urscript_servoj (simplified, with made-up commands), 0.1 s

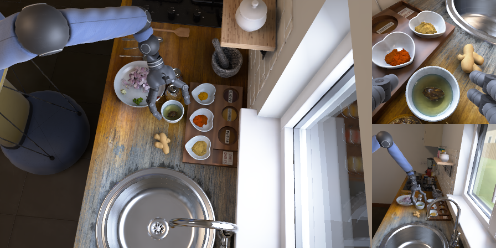R joints 120 -3 -141 95 -74 3 -37, 866 -116 981, 36 -57 -74, -84 -55 1, 108, tips 0 -66 177, 15 64 178, -15 64 178. Torso joints 673. Base. Camera 944 -640 2214, -1 35 -94, 100 9 2
servoj([2.1017, -0.0472, -2.4540, 1.6543, -1.2834, 0.0588, -0.6467])
rq_move(74)
set_thumb([0.000, -0.066, 0.177])
set_index([0.015, 0.064, 0.178])
set_middle([-0.015, 0.064, 0.178])
set_torso([0.673])
set_base([0.000, 0.000, 0.0000])

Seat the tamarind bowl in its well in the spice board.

servoj([2.0696, -0.0555, -2.4615, 1.6395, -1.2831, 0.0439, -0.6253])
rq_move(75)
set_thumb([0.000, -0.064, 0.177])
set_index([0.015, 0.063, 0.178])
set_middle([-0.015, 0.063, 0.178])
